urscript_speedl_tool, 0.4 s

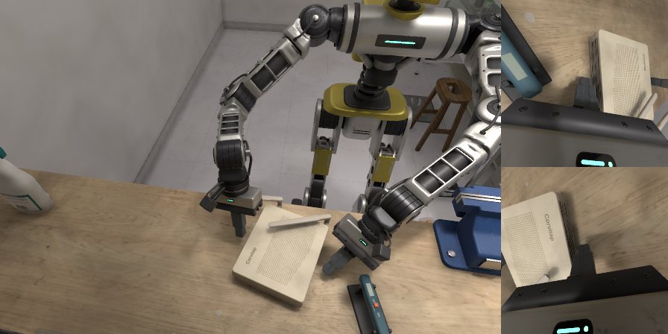R -35 659 383, 8 94 -33, -91 20 36, 0. L 165 667 290, -61 73 -30, -71 -35 61, 0. Camera 675, -1 74 67, 100 2 0

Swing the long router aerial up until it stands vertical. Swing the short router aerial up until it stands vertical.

speedl(in_tool([0.009, -0.002, -0.038, 0.16, -0.16, 0.38]), a=5) # right
rq_move(255) # right
speedl(in_tool([0.034, 0.020, -0.047, 0.01, -0.07, -0.69]), a=5) # left
rq_move(255) # left
